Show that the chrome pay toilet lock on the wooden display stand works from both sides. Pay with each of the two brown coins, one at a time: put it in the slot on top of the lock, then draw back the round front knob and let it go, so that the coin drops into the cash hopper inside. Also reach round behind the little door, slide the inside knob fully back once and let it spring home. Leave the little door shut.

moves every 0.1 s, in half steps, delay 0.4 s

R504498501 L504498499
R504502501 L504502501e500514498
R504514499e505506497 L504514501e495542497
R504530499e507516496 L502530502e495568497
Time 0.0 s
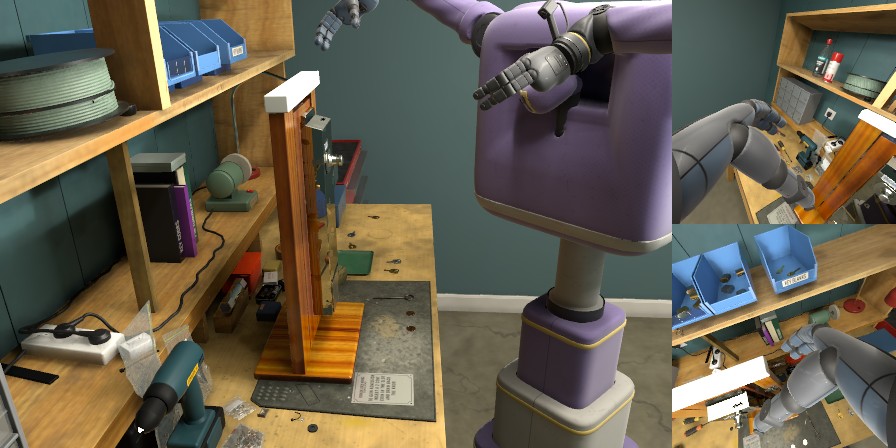C522 R496518559474567430430537561082t517489604i526592607m507592607e547493645 L554539471424558530540504592083t517511604i526408607m507408607e636515416

R504542499e506530499 L502544500e495578497
R502548502e504538499 L504550499e496578499
R502546502e504538499 L504546499e498570498
R504540501e503536497 L504542501e498564498
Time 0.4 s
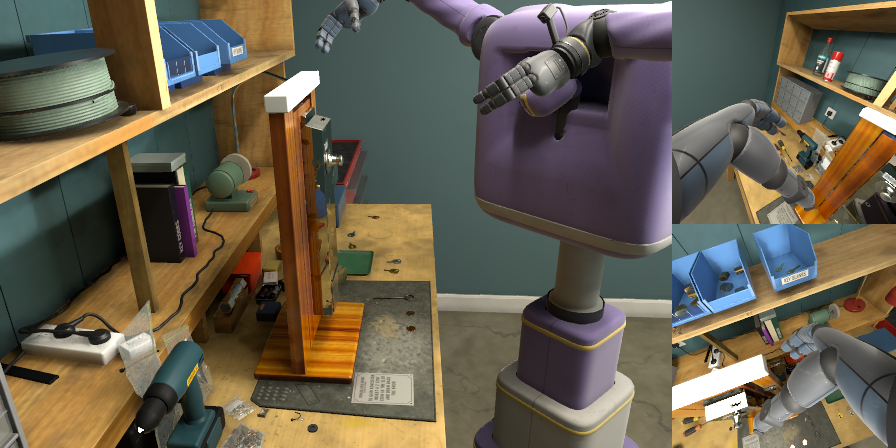C522 R496520559474567430430537561082t517489604i526592607m507592607e548494645 L554542471424558530540504592083t517511604i526408607m507408607e636519416

R504540501e502536498 L504542501e496562501
R504538499e502534498 L504538499e496558501
R504536499e502534498 L502536500e496558501
R504530501e503532497 L502530500e496554501
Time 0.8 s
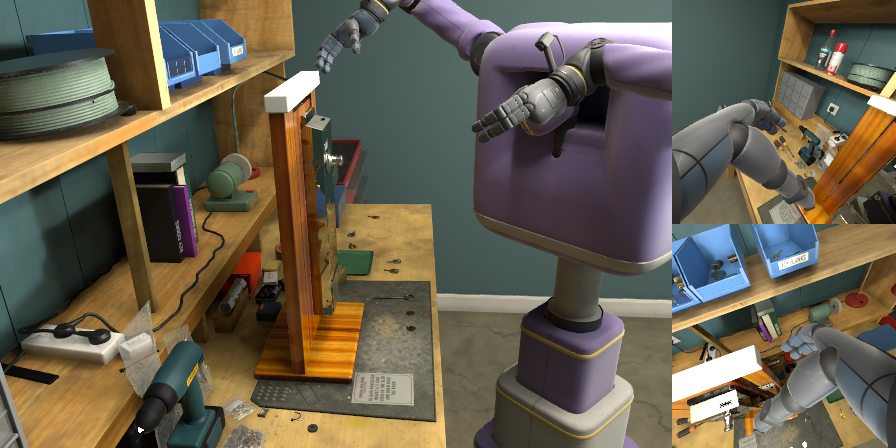C522 R496531559474567430430537561082t517489604i526592607m507592607e549502645 L554553471425558531540504592083t517511604i526408607m507408607e635535415

R504516501e505524497 L504518499e496542501
Re503508497 L504504501e496522501
hold
hold
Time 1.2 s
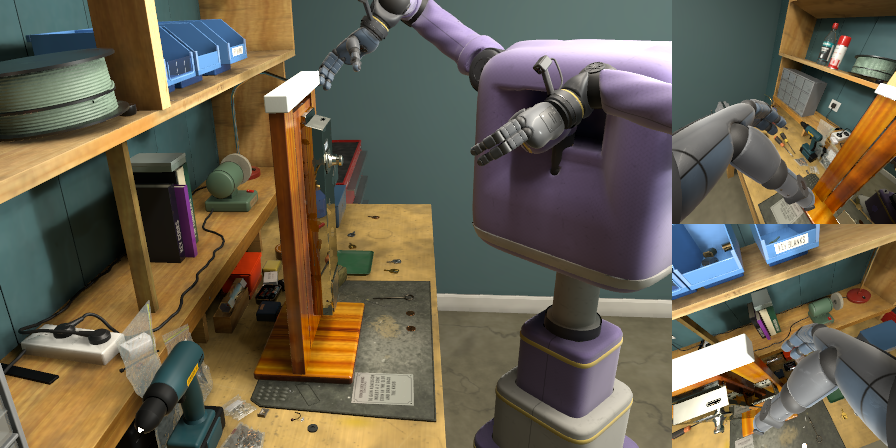C522 R496540559474567430430537561082t517489604i526592607m507592607e550510645 L554562471425558531540504592083t517511604i526408607m507408607e634548415

L504500499
hold
R506508501496506493500t500511501i500488500m500488500
R512526499489516480500
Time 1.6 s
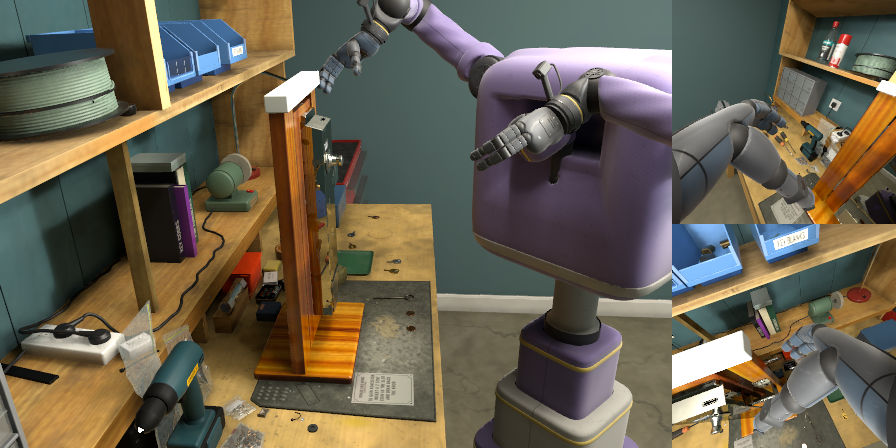C522 R496541559474567430430537561082t517489604i526592607m507592607e551513645 L554563471424558530540504592083t517511604i526408607m507408607e633554416

R518542500483524469500t500512501i500489500m500489500
R522554499479530460500t500512500i500489500m500489500
R524560499476534456500t500512500i500488500m500488500
R524560499476534456500t500512500i500488500m500488500
R526562496476534456500t500512500i500488500m500488500
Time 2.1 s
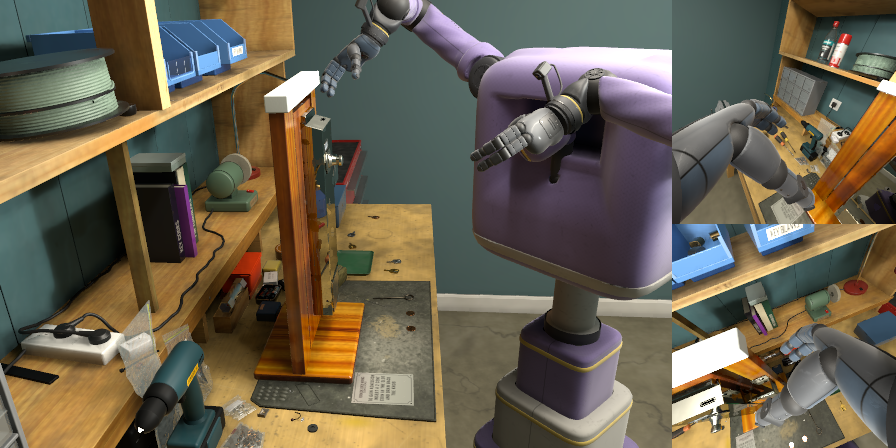C522 R497544559475566429436544563071t517497606i526584607m507584607e550513644 L554563471424558530540504592083t517511604i526408607m507408607e633554416

R526560496476534456500t500504500i500497500m500499500
R527560494475532454500t501516497i500489497m500494498
R527558492476532456500t500502500i500497500m500497500
R524558490476534456500t500503499i500495499m500497499
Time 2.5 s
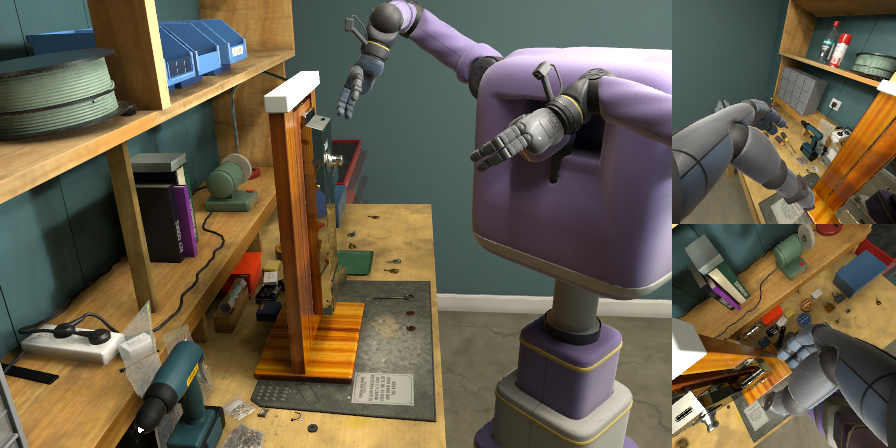C522 R502558558477560423475573564042t517511606i526569607m507569607e545520645 L554563471424558530540504592083t517511604i526408607m507408607e633554416

R526556488476534456500t501514497i500487497m500493499
R526556486476534456500t500498500i500500501m500500501
R526554486476534456500t500496501i500502501m500502501
R523552484474534459500
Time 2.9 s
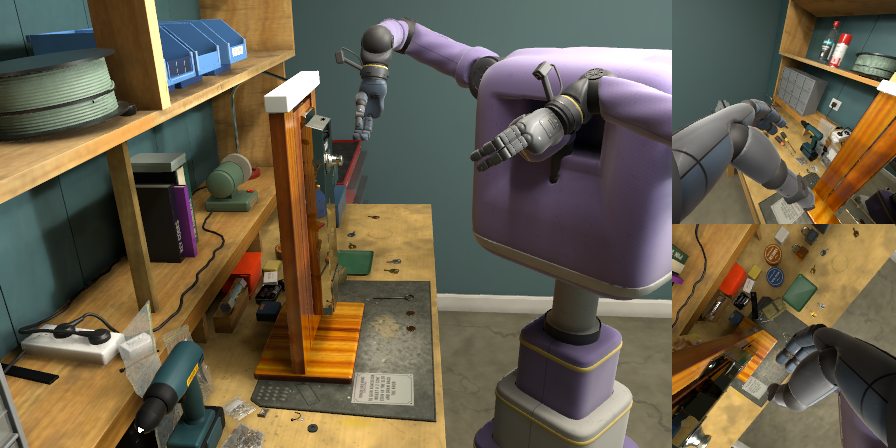C522 R506570556477554419512584552024t517522605i526562606m507562606e542529647 L554563471424558530540504592083t517511604i526408607m507408607e633554416

R523552483474534459500
R520552481474536459500
R518552480474536459500
R518552480475538461500
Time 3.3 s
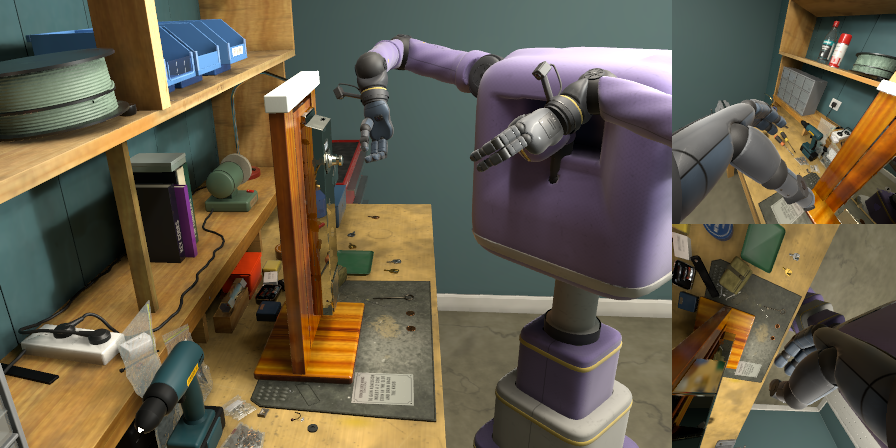C522 R511583553472547416551581528021t517523605i526560606m507560606e541538649 L554563471424558530540504592083t517511604i526408607m507408607e633554416

R516554478477540460500
R516552478477540462500
R516554478477540462500
R516554478478542466500
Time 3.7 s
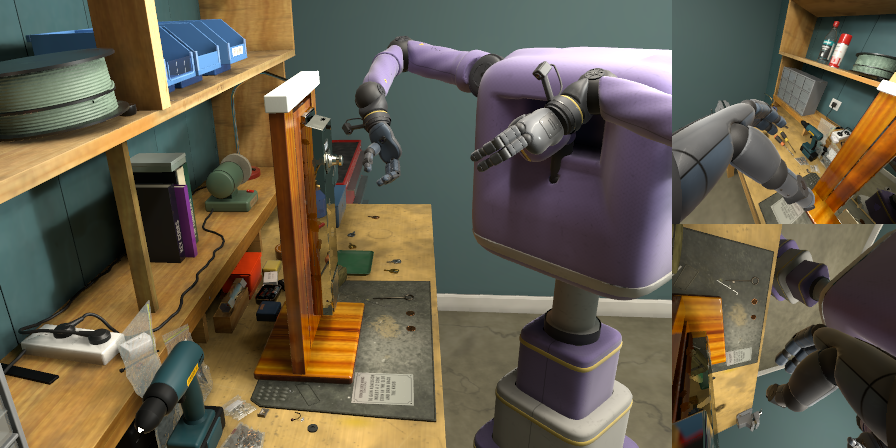C522 R514594549463540416577564497028t517519605i526562607m507562607e541540649 L554563471424558530540504592083t517511604i526408607m507408607e633554416

R514554478480542468500
R514554478482542467500
R514558478486544466500
R516560480488546466500
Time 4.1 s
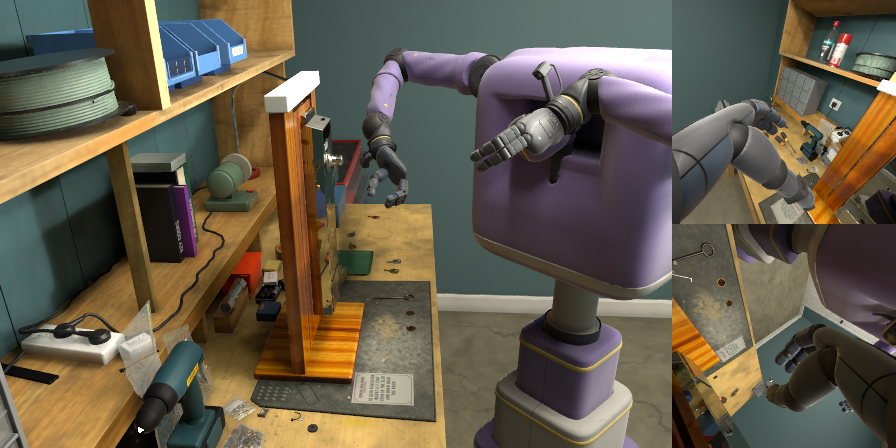C522 R516607544450538422586535462028t517519605i526562607m507562607e540548648 L554563471424558530540504592083t517511604i526408607m507408607e633554416

R516558480488548466500e533606492
R516556478490550465500e540608487
R514552478492550465500
R511548477494548466500
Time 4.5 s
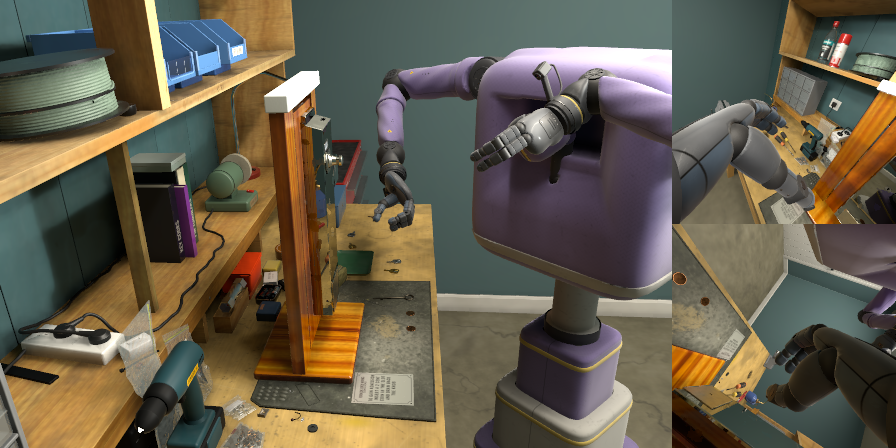C522 R518620539437543435574507433028t517519605i526562607m507562607e539563647 L554563471424558530540504592083t517511604i526408607m507408607e633554416

R509544475494550466500
R505538476496550466500
R504534481498548464500
R502530481498548464500
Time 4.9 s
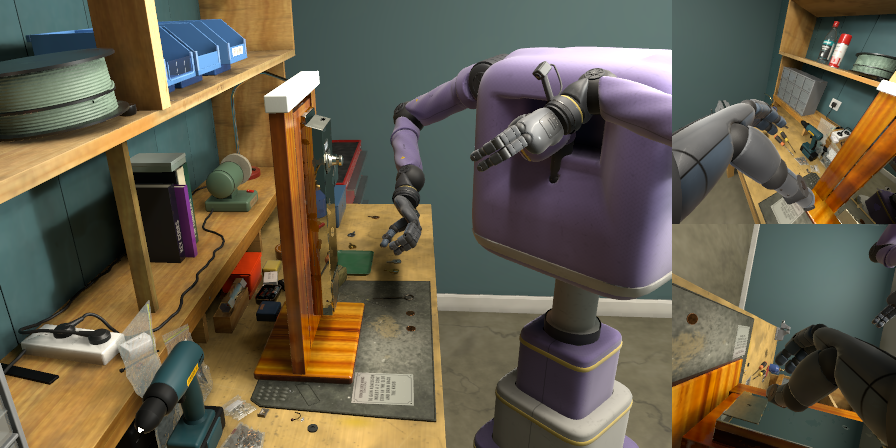C522 R520633535430557456544485411028t517519605i526562607m507562607e547585644 L554563471424558530540504592083t517511604i526408607m507408607e633554416

R500528484498548464500
R499524486497546462500
R499522488497546462500
R500522490497544462500
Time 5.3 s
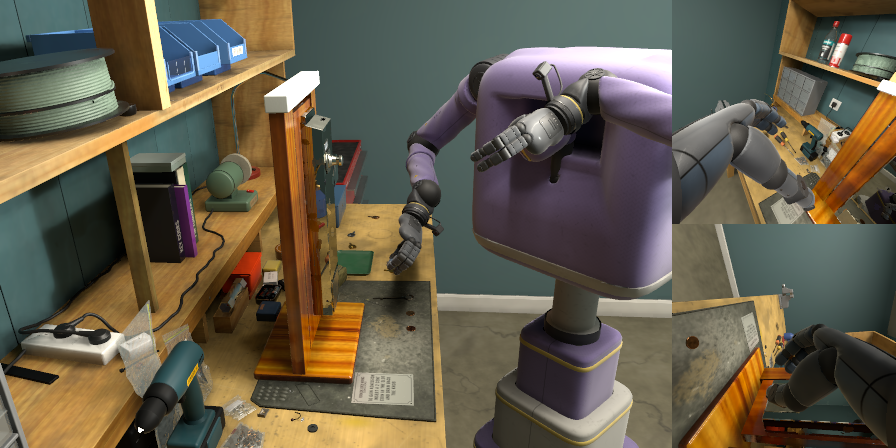C522 R521643531436574480503476403028t517519605i526562607m507562607e556603636 L554563471424558530540504592083t517511604i526408607m507408607e633554416

R500522492497542460500
R501526494497542458500
R502532498496542456500e509522459
R502538500495536460500
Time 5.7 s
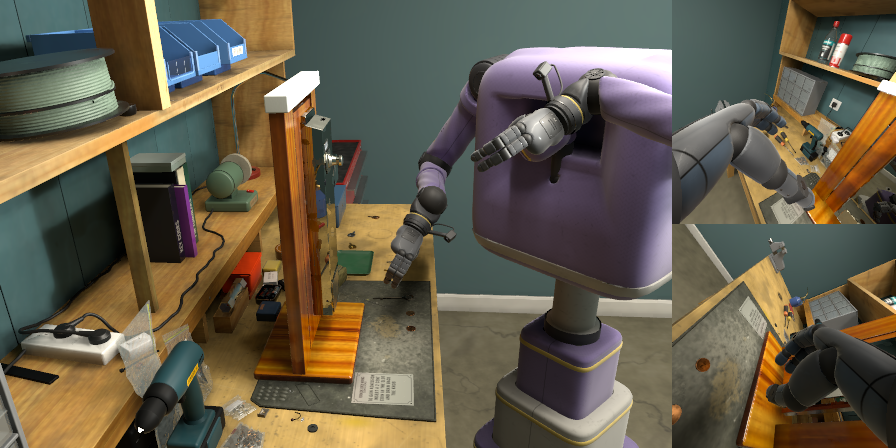C522 R521650528457590497463479410028t517519605i526562607m507562607e562615624 L554563471424558530540504592083t517511604i526408607m507408607e633554416

R502544502496524474500
R502538502497514486500
R503520503
hold
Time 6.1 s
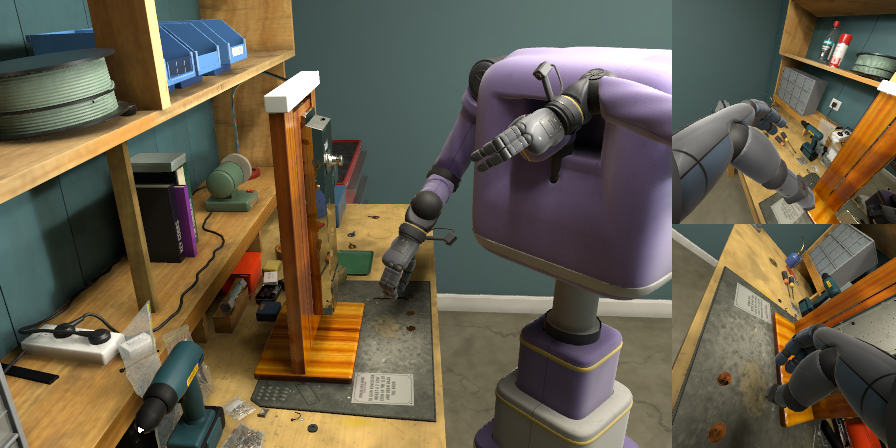C522 R522656527488599503432494427028t517519605i526562607m507562607e566621614 L554563470424558530540504592083t517511604i526408607m507408607e633554416

hold
hold
hold
hold
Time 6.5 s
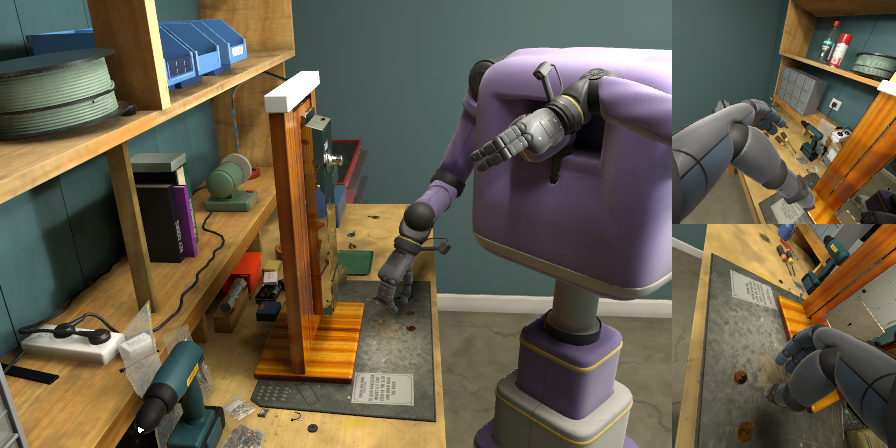C522 R523664527502600502423503436028t517519605i526562607m507562607e568622611 L554563470424558530540504592083t517511604i526408607m507408607e633554416

R504494501
hold
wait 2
R516518490
R530536481
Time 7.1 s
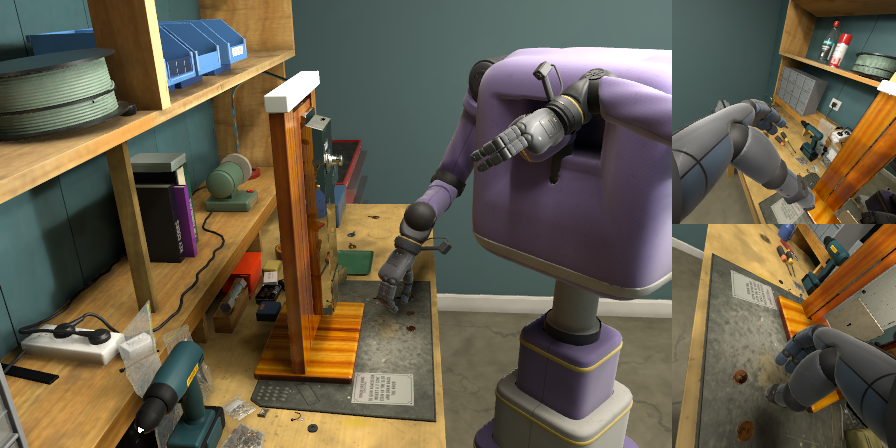C522 R523664527502600502423502436028t517519605i526562607m507562607e568622612 L554563470424558531540504592083t517511604i526408607m507408607e633554416

R534544478
R527542482
R516534490
R506524499
hold
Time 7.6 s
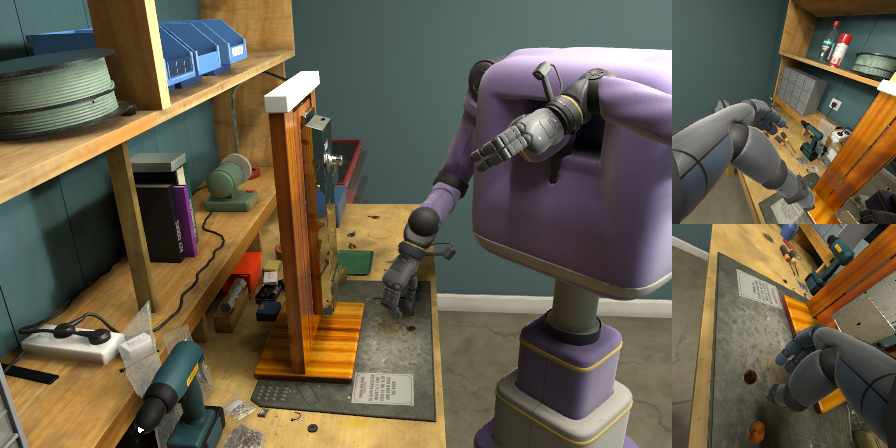C522 R526668525502600502423503436028t517519605i526562607m507562607e571624610 L554563471424558530540504592083t517511604i526408607m507408607e633554416

R501504504
hold
hold
hold
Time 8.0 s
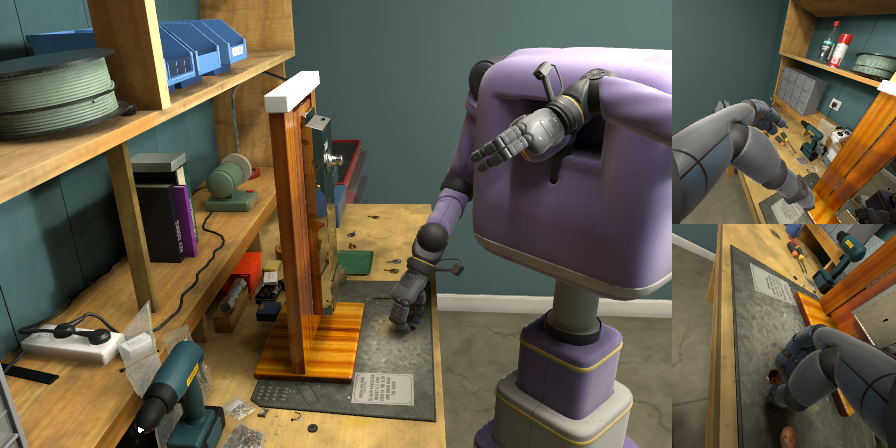C522 R529676522501600502423502436027t517519605i526562606m507562606e574625607 L554563470424558531540504592083t517511604i526408607m507408607e633554416

R503502503t500505500i500496500m500496500
hold
Rt500505500i500496500m500496500
Rt500504500i500495500m500495500
R503502505t500503500
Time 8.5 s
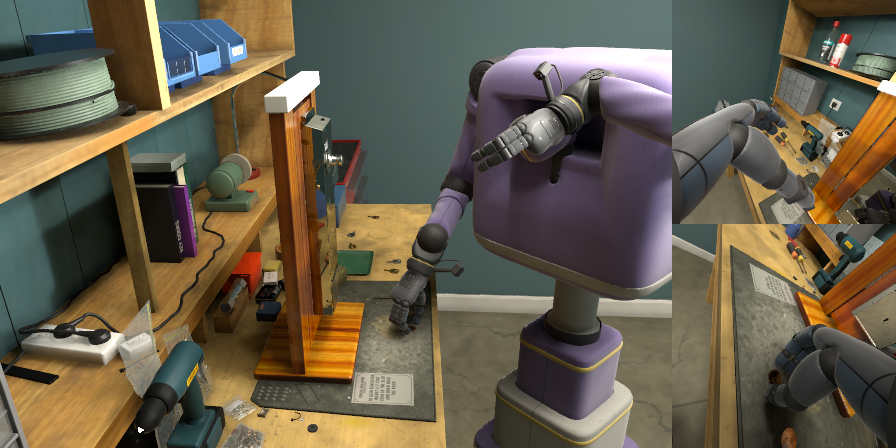C522 R529676522501600501423502436027t517519605i526561606m507561606e574625607 L554563470424558531540504592083t517511604i526408607m507408607e633554416

Rt500503500i500495500m500495500
Rt500504500i500495500m500495500
Ri500495500m500495500
Rt499504500i500495500m500495500
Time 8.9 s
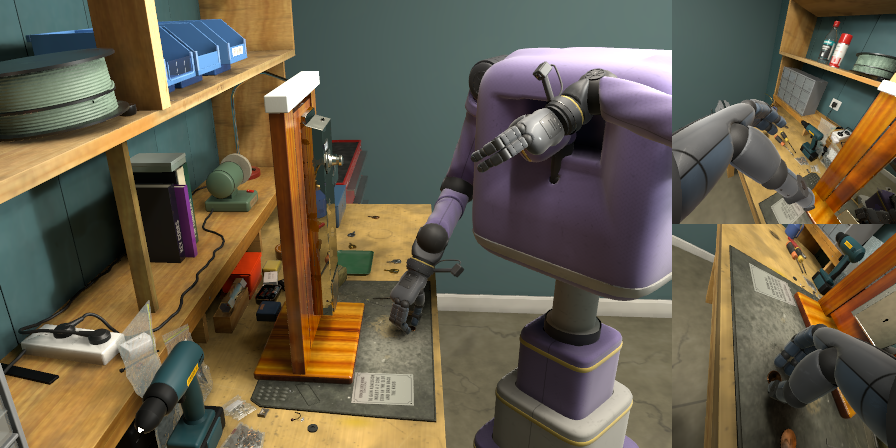C522 R529676522501600501423502436018t517524606i526558606m507558606e574625607 L554563470424558531540504592083t517511604i526408607m507408607e633554416

Rt499504500i500494500m500494500
Rt500504500i500494500m500494500
Rt500504500i500494500m500494500
Rt500504500i500494500m500494500
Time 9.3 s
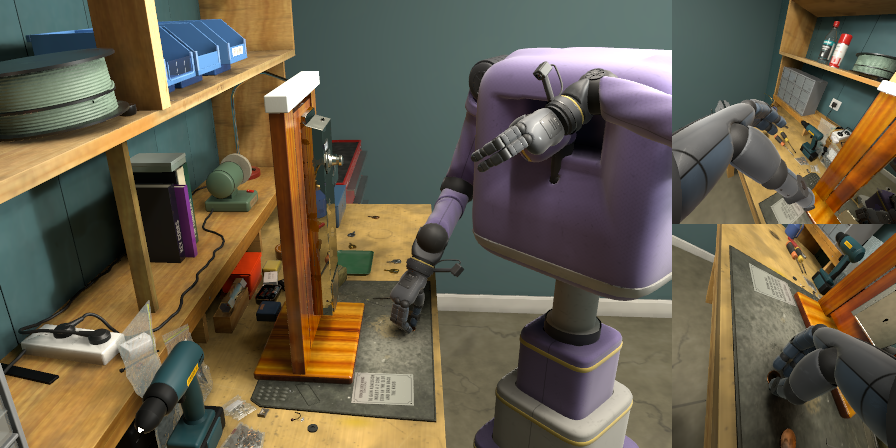C522 R529675522501600501423502436010t517528606i526553607m507553607e574625607 L554563470424558531540504592083t517511604i526408607m507408607e633554416

Rt500502499i500498499m500498499
Rt501506498i500496497m500498498
R505504505t501510496i500493496m500497497
Rm500496498
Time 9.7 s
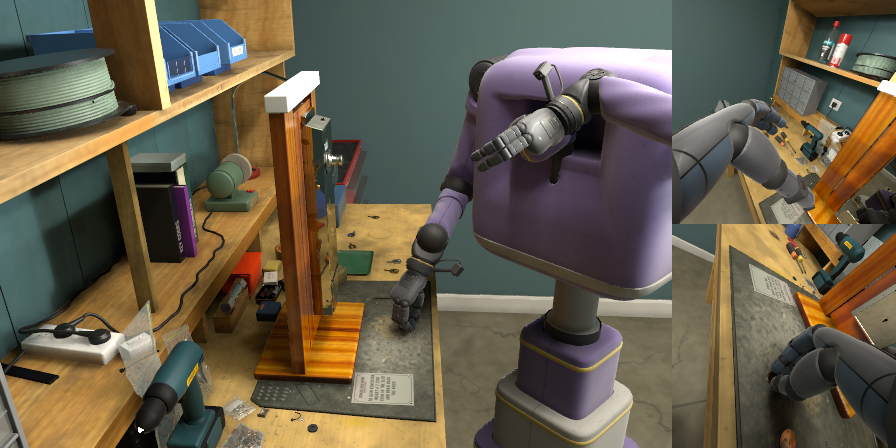C522 R529675522501600501423502436002t517531606i526549607m507549607e574625607 L554563470424558531540504592083t517511604i526408607m507408607e633554416

hold
E501498
E508481
E520452
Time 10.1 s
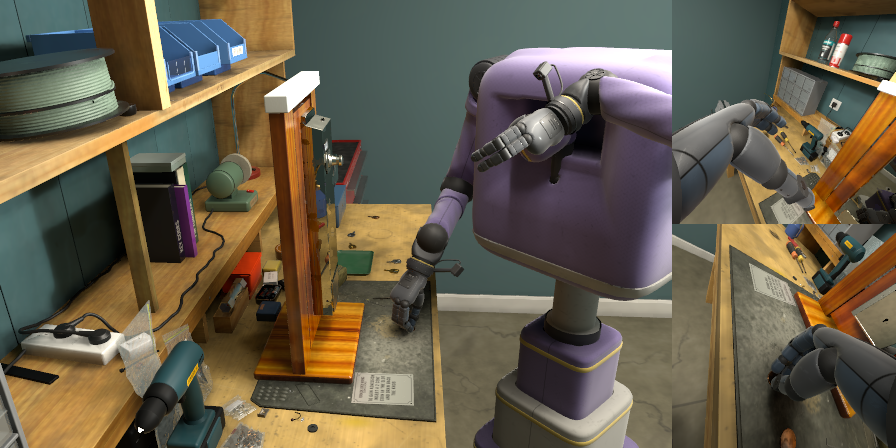C522 R529676522501600501423502436002t516531606i526549607m507549607e574625607 L554563470424558531540504592083t517511604i526408607m507408607e633554416

E534419
E543397
E545394
E538411
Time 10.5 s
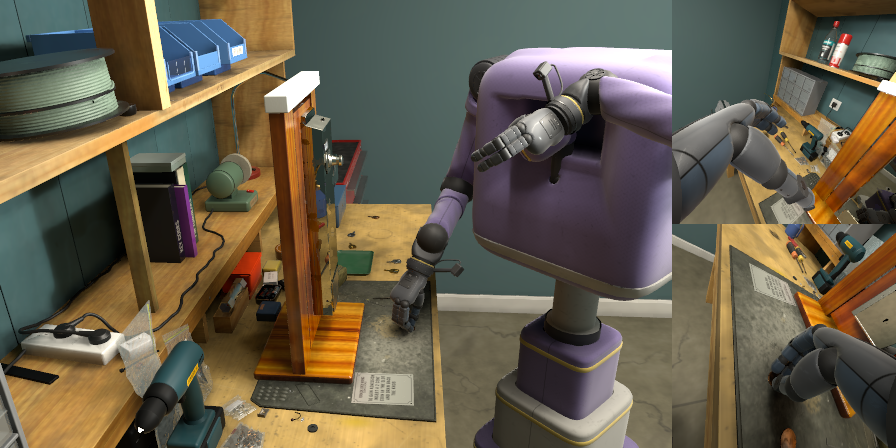C522 R529676522501600501423502436002t515531605i526549607m507549607e574625607 L554563470424558531540504592083t517511604i526408607m507408607e633554416

E524443
hold
hold
hold
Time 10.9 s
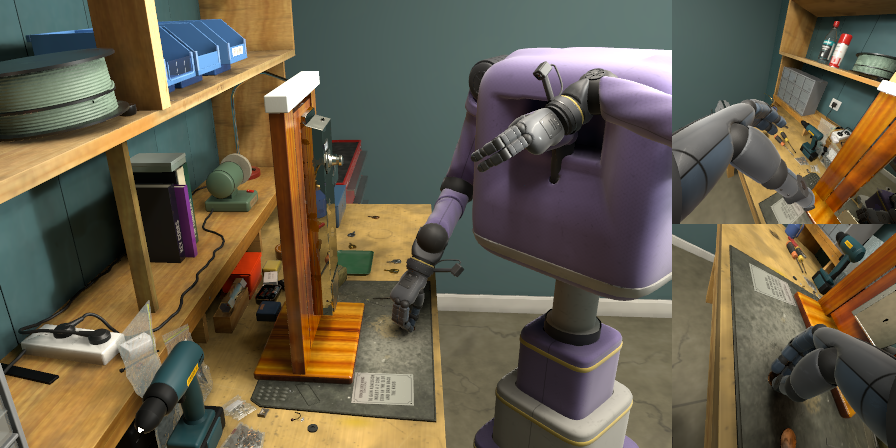C522 R529676522501600501423502436002t515531605i526549607m507549607e574625607 L554563470424558531540504592083t517511604i526408607m507408607e633554416

hold
hold
hold
R500470504502500504500
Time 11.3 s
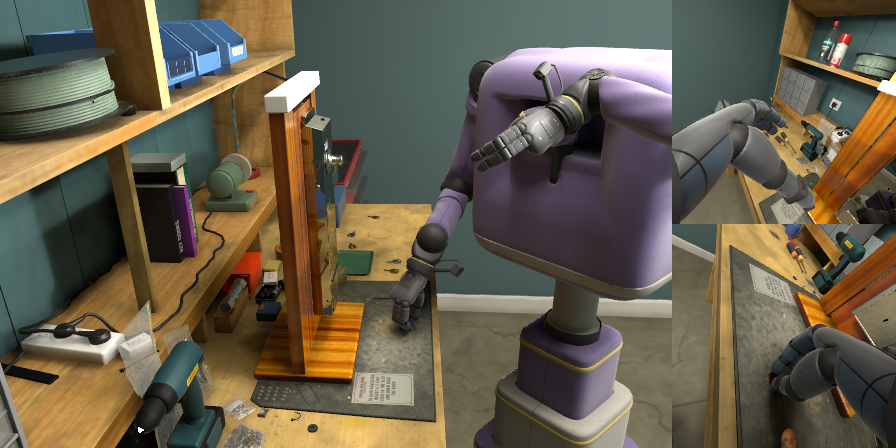C522 R529676522501600501423502436002t515531605i526549607m507549607e574625607 L554563470424558531540504592083t517511604i526408607m507408607e633554416

R498434504504498512500
R490408502505498522500t503509497i500494497
R486402500507498530500t502506498i500496498m500498499
R484404498507496536500t502505499i500497499e482496496
R486410500507496536500
R486414500507498536500t502505499
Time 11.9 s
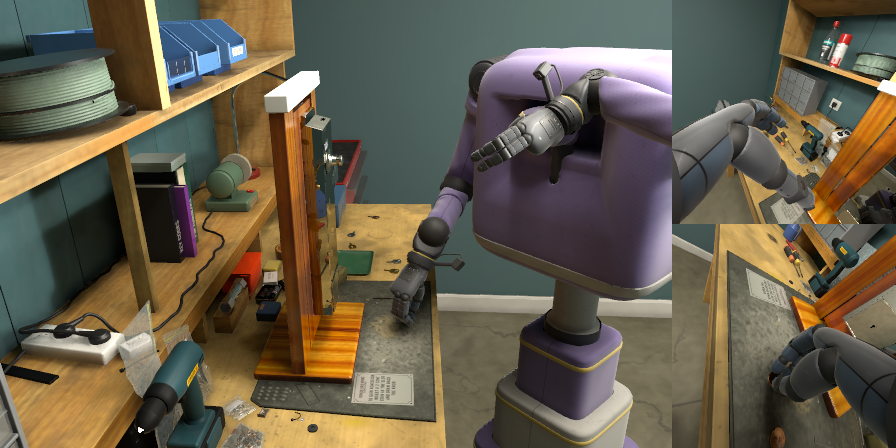C522 R528669522497600502424499436002t515531605i526548607m507548607e574625608 L554563470424558531540504592083t517511604i526408607m507408607e633554416

R486416500507498536500
R484418500509496536500
R484420502509496536500
R486422500507498536500e472494489
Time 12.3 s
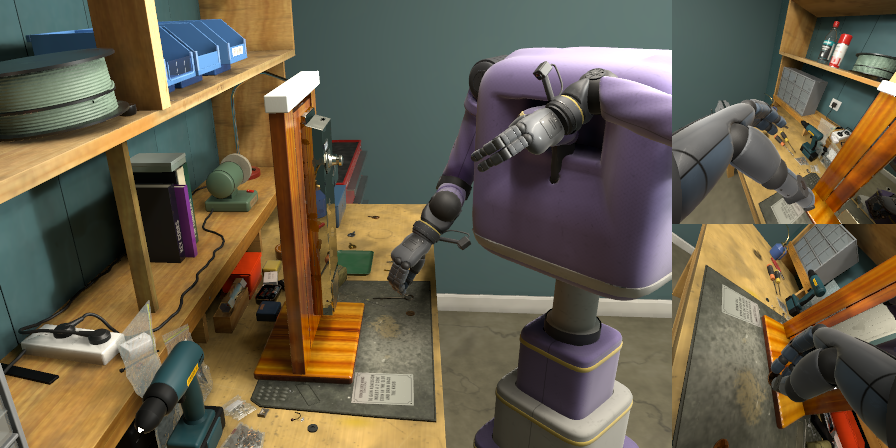C522 R525649522473596507427484433002t515531606i526548607m507548607e571624607 L554563470424558531540504592083t517511604i526408607m507408607e633554416

R486422500507498536500
R486422500507496536500
R486422500507496536500
R486420500507498536500
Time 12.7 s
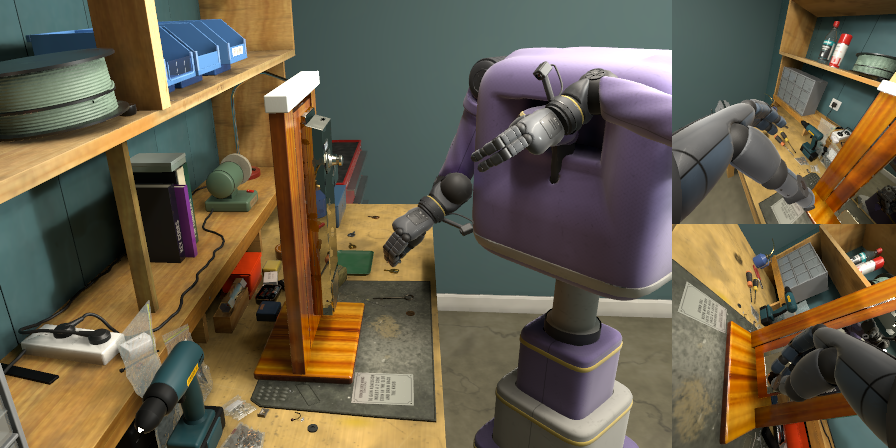C522 R520631522448585512435470430002t515531606i526548607m507548607e568624605 L554563470424558531540504592083t517511604i526408607m507408607e633554416

R488418500505498536500
R488414500505496536500e462486489
R488412500507496536500e458482491
R488410500507498536500e458480489
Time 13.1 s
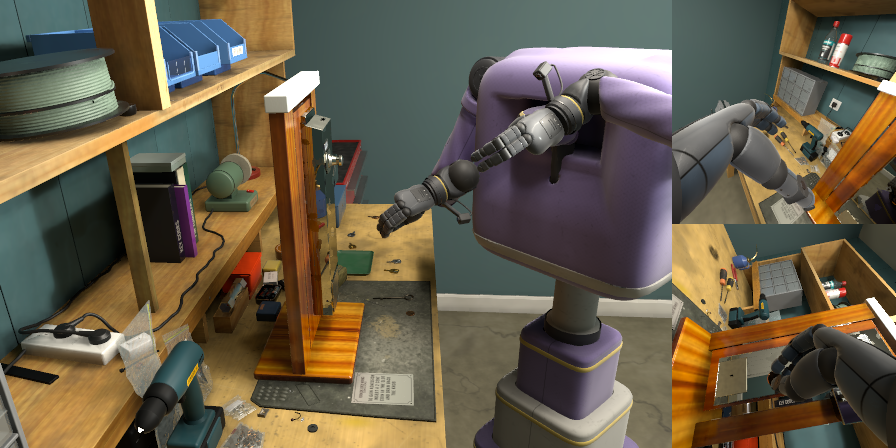C522 R516614522427567515447457427002t515531606i526548607m507548607e562622603 L554563470424558531540504592083t517511604i526408607m507408607e633554416

R488406500505498536500
R488402500507496536500
R484400500509496536500
R472402499511496534500e442458494
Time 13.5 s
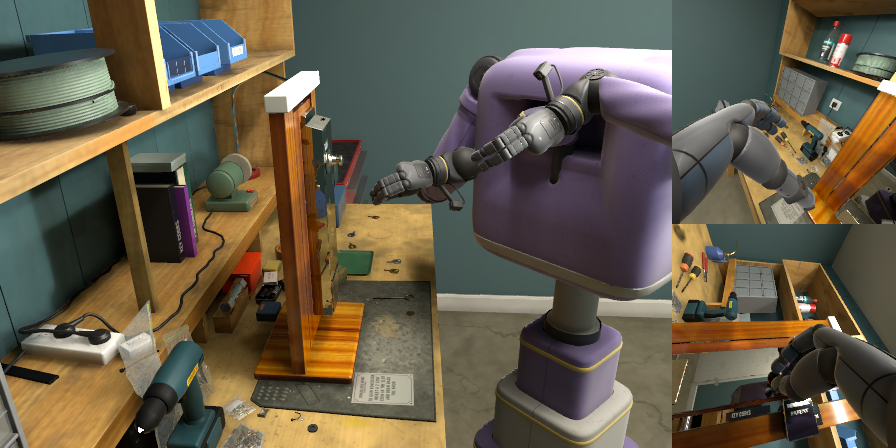C522 R513595522411544516461448424002t515531606i526548607m507548607e554620600 L554563470424558531540504592083t517511604i526408607m507408607e633554416

R462408499513496530500e438450502
R456426503511496520500e448452507
R460446505508498510500e462462507
R478470503
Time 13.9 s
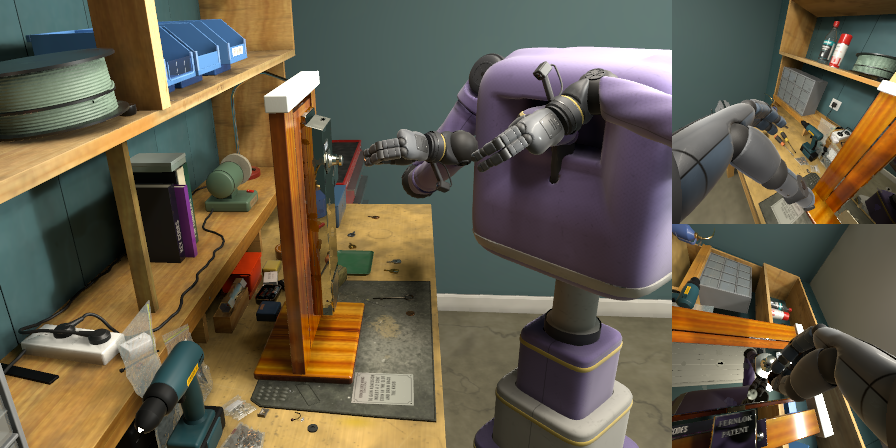C522 R509574521403517515478444420002t515531606i526548607m507548607e545614597 L554563470424558531540504592083t517511604i526408607m507408607e633554416

R494488502
hold
hold
hold
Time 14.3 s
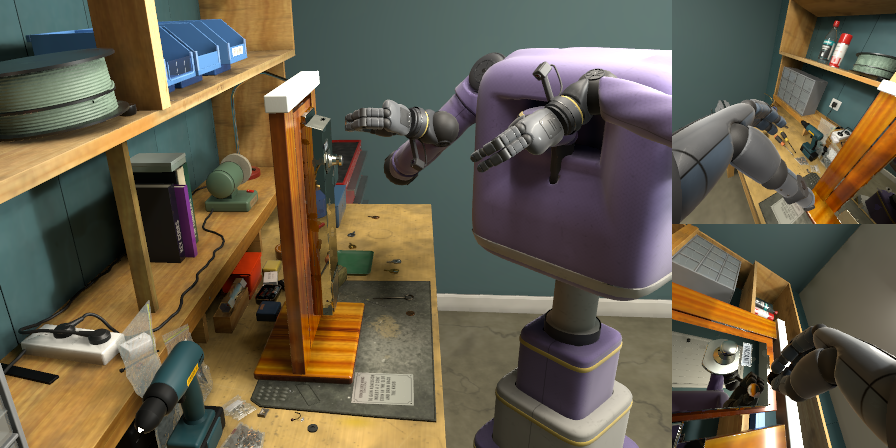C522 R500557521401501514488448415002t515531606i526548607m507548607e534605598 L554563470424558531540504592083t517511604i526408607m507408607e633554416

hold
R504500500
hold
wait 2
R496480504
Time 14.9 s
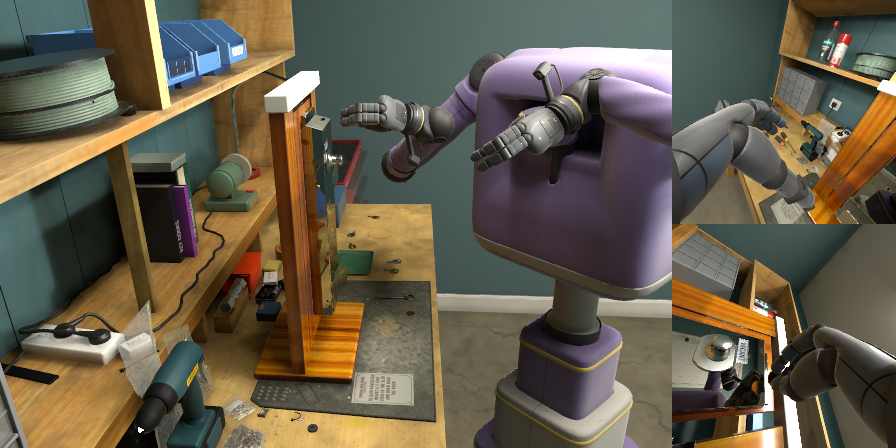C522 R499556521401500514488448415002t515531606i526548607m507548607e533604599 L554563471424558531540504592083t517511604i526408607m507408607e633554416

R488464508500502502500
R476466509
R468480507
R468494507500500502500
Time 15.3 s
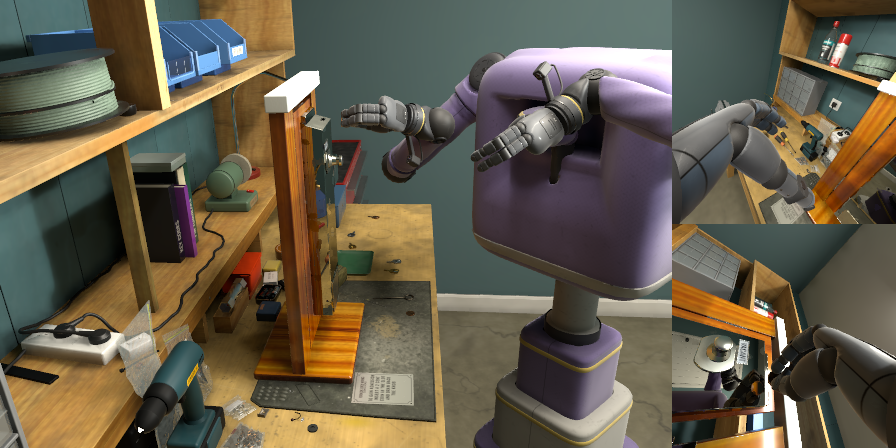C522 R499556521401501514488449415002t515531606i526548607m507548607e533604598 L554563471424558531540504592083t517511604i526408607m507408607e633554416

R474502505
R486504504
R496500502
hold
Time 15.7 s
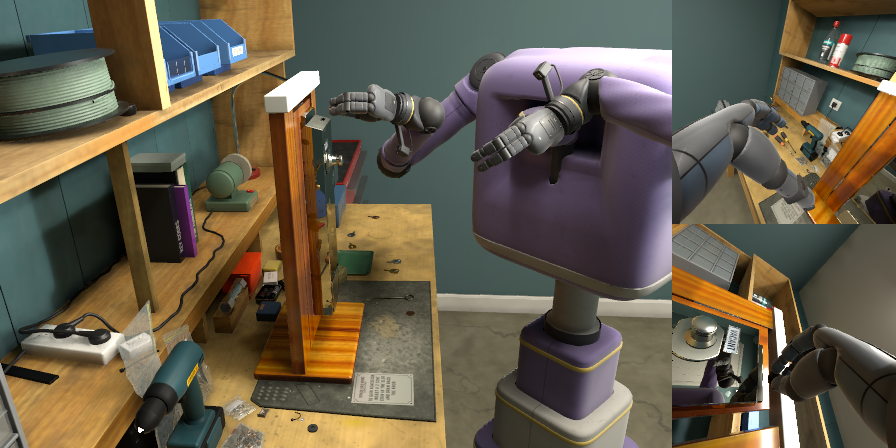C522 R493551523401500515488448415002t515531606i526548607m507548607e530600599 L554563470424558531540504592083t517511604i526408607m507408607e633554416

hold
hold
hold
R504496502
